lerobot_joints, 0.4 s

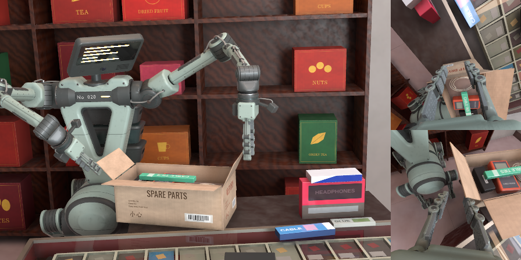R joints 103 7 -113 63 -25 91 -100, 489 82 729, -64 30 -71, 52 85 -11, 40. L joints -21 124 2 74 127 -80 68, 492 589 779, -1 0 -100, 98 -17 -1, 45. Torso joints 142. Camera 2128 595 1240, -97 -10 -23, -9 99 -4
{"right_j1.pos": 102.6, "right_j2.pos": 6.8, "right_j3.pos": -112.8, "right_j4.pos": 62.5, "right_j5.pos": -25.4, "right_j6.pos": 91.0, "right_j7.pos": -99.5, "right_grip.pos": 34, "left_j1.pos": -21.4, "left_j2.pos": 124.1, "left_j3.pos": 1.8, "left_j4.pos": 74.5, "left_j5.pos": 127.3, "left_j6.pos": -79.6, "left_j7.pos": 68.0, "left_grip.pos": 39, "t1.pos": 141.8}

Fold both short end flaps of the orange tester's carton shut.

{"right_j1.pos": 103.6, "right_j2.pos": -0.6, "right_j3.pos": -110.2, "right_j4.pos": 54.8, "right_j5.pos": -25.0, "right_j6.pos": 93.4, "right_j7.pos": -96.7, "right_grip.pos": 34, "left_j1.pos": -16.7, "left_j2.pos": 124.7, "left_j3.pos": 0.1, "left_j4.pos": 86.7, "left_j5.pos": 125.3, "left_j6.pos": -75.5, "left_j7.pos": 77.2, "left_grip.pos": 39, "t1.pos": 141.7}
